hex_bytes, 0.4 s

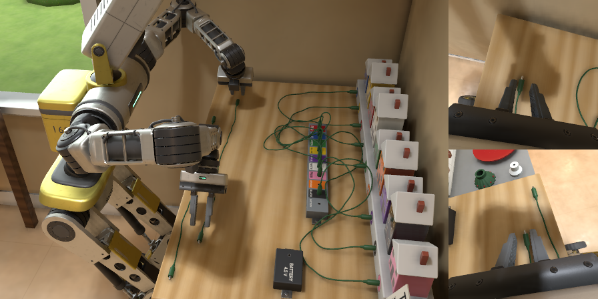R -73 895 875, -10 76 -64, -99 0 16, 25. L 31 895 1488, 8 88 47, 99 0 -16, 25. Base. Camera 951, -1 61 79, 100 2 0

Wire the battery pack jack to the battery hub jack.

7008089027ED7FD815C5D74B7F99317EE7FF818C5D800800800
